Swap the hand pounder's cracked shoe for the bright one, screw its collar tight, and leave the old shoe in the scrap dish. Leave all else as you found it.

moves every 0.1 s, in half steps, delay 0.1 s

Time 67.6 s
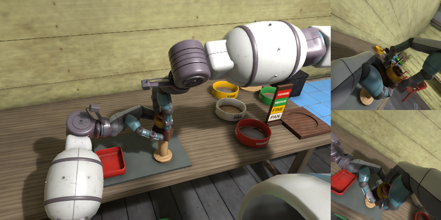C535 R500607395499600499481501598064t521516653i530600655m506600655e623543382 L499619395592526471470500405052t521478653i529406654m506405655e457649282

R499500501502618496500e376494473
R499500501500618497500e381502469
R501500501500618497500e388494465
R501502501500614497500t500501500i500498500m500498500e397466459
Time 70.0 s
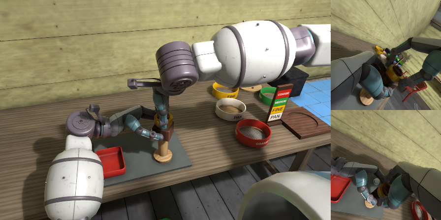C535 R499607395501600500479500598050t522522653i530592655m505593654e616542381 L499619395592526472471500404052t521478653i529406654m505405655e457649281

R504500499499390501500i500494499m501497499e600520508
R504500499499398501500t498509499i500493499e576480500
R504498499497410503500t498511499i500491499m501496499e551448493 Le496496498
R504498499497422503500t498513498i499489498m500495499e533454494
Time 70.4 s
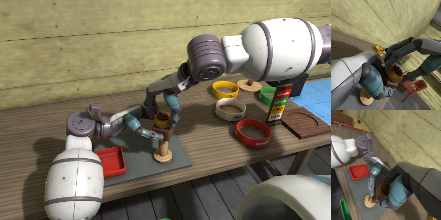C535 R500607394501600501418500558050t522522653i530593655m506593654e635543383 L499619395592526472471500404052t521478653i529406654m506406655e457650282

R504498502497430503500t499514498e520494498 Le497492500
R503500503497430500500t499513498i499490498
R503500503497430500500t499512498i500491499
R503500503497430500500t499511498i500492499
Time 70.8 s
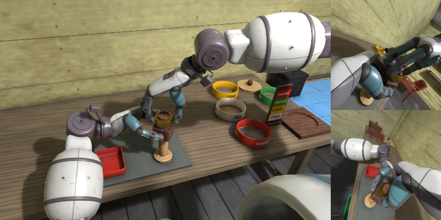C535 R500607394500600501401500512050t521523653i530592654m505593654e639540383 L499619395592526471470500404052t521478653i529406654m506405655e456649281

R504500502499428499500e477570505
R503500503499422499500t499510499
R503500503499416499500m501495499e435554500
R503500503499408499500
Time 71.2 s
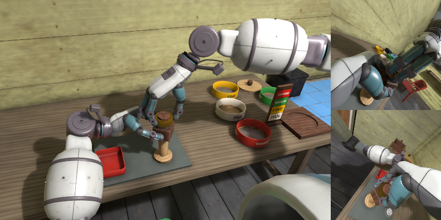C535 R501607394499600500408500462050t521523653i530593655m505593654e635554384 L499619395592526471470500404052t521478653i529406654m506405655e456649281

R503500503500396497500e393524490
R500500503500400497500t500505499i500496499m500498499e389494486
R500500503500418497500t501500500i499500500m500499500e404470485
Rt501499500i500501500m500501500
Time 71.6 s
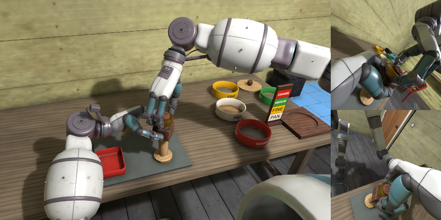C535 R501607394499600500451499413051t521522653i531593654m506594654e617560382 L499619395592526471470500404052t521478653i529406654m506405655e456649281

R501500501500506497500i500501500
R501500499500554497500t500499500i500501500m500501500
R501500499501588499500t500499500i500501500m500501500
R500498497501602501500t500495500i500505500m500505500
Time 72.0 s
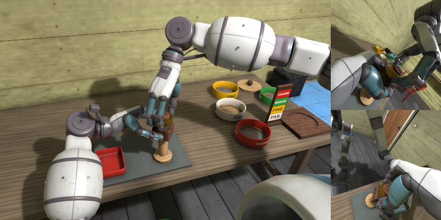C535 R501607394501600500441501419054t521521653i530595655m506596655e615557382 L499619395592526471470500404052t521478653i529406654m506405655e456649281

R499498499500600503500i500506500m500505500e602464507
R497498497498592504500m500505500
R497498497498582504500i499501500m500501500e560428497
R497498497501574504500m500499500
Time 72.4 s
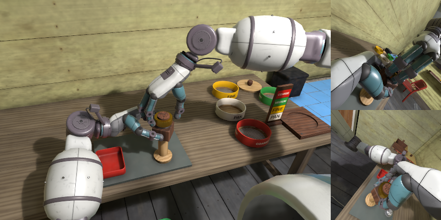C535 R501607394502600500404501473064t521516653i530601655m506601655e633550384 L499619395592526471470500404052t521478653i529406654m506405655e456649281

R499496499501570504500
R497498497500568503500e508408485
R496500498500566503500e499432487
R496500498501564501500e496478496
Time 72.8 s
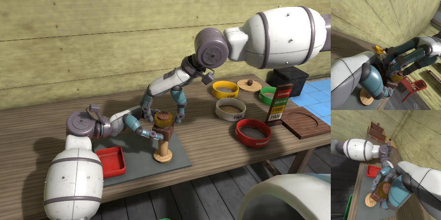C535 R501607394501600500402501521064t521516653i530600655m506600655e638534382 L499619395592526471470500405052t521478653i529406654m506405655e456649281

R497502500501564501500e494526505
R497500500501574501500e484566512 Le501500501
R496500501501588501500e463584513
R496500501500602500500
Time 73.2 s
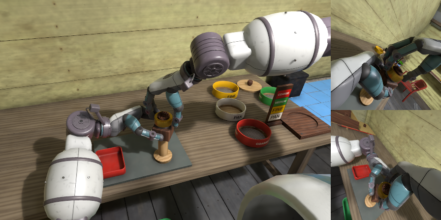C535 R500607394500600499423500564064t521516653i530600655m506600655e636536382 L499619395592526471470500405052t521478653i529406654m506406655e456649281

R494498503501610499500
R496500501501616499500
R497500500503618497500e379502484
R500500503503618497500e378492477
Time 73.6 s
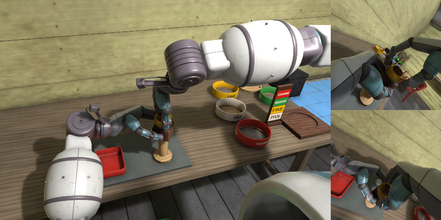C535 R500607395499600499489501599064t521516653i530600655m506600655e621543382 L499619395592526471470500405052t521478653i529406654m505405655e457648281

R499500501502618496500e381496471
R499498501500618497500e384512469
R500500500500618497500e391486462
R501502501500610497500t500503500i500497500m500497500e403452457 Le503498497
